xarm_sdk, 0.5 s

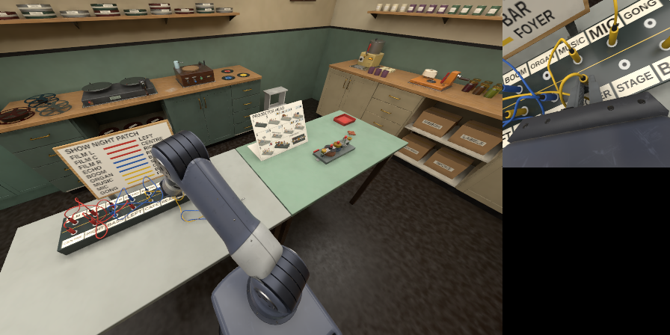R 665 140 70, 63 -11 -77, -18 -98 -1, 12. Base. Head -31 45. Camera 11 112 761, 60 -37 -71, -52 -85 0
arm.set_servo_cartesian([664.7, 140.5, 69.9, -179.6, -39.7, -10.6])
arm.set_gripper_position(93)
base.move(0.0, 0.0, 0.0)
head.move(-31.4, 45.1)

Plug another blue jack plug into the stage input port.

arm.set_servo_cartesian([661.8, 141.1, 74.6, -179.4, -39.3, -10.8])
arm.set_gripper_position(201)
